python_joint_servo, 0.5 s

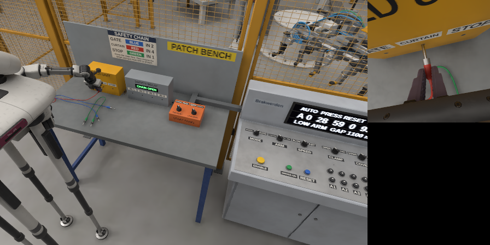R joints -61 107 91 118 -84 -69 -62, 753 6 972, 39 1 -92, 0 -100 -1, 13. Torso joints 641. Base. Camera -384 -934 1994, 69 18 -70, 29 -96 4
arm.servo_j([-1.056, 1.865, 1.595, 2.066, -1.457, -1.211, -1.082])
arm.gripper.move(0.013)
torso.move(0.641)
base.move(0.000, 0.000, 0.000)

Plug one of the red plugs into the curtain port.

arm.servo_j([-1.018, 1.852, 1.606, 1.994, -1.458, -1.211, -1.046])
arm.gripper.move(0.000)
